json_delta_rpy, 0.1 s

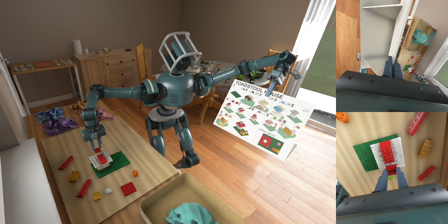R 248 -598 144, 0 0 -100, 19 -98 0, 24. L 542 279 430, 13 -48 -87, 24 -83 50, 3. Base. Camera 1108 -616 828, -77 40 -50, 44 90 3

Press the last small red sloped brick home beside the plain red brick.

{"right": {"position": {"x": -1.5, "y": 1.7, "z": -5.1}, "rotation": {"roll": -0.2, "pitch": -0.4, "yaw": 0.5}, "grip": 0.12}, "left": {"grip": 0.00}}
